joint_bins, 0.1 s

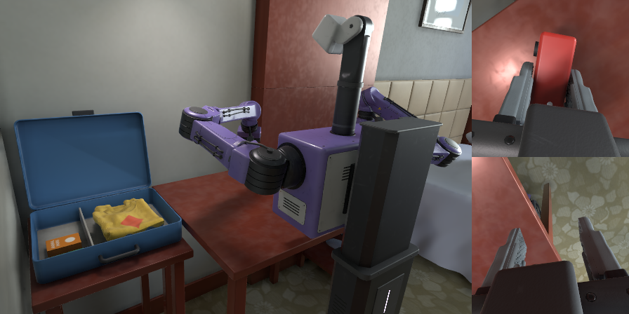R joints 123 109 86 128 -6 -164 106, 300 -450 232, 0 0 -100, -18 -98 0, 60. L joints 105 19 83 88 -64 -81 53, 558 -40 186, 29 -25 -92, -65 -76 1, 38. Torso joints 620. Base. Camera -493 684 587, 80 -50 -32, -52 -85 4

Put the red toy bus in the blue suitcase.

128 128 127 128 128 128 128 163 133 136 125 138 126 125 144 87 128 128 128 128
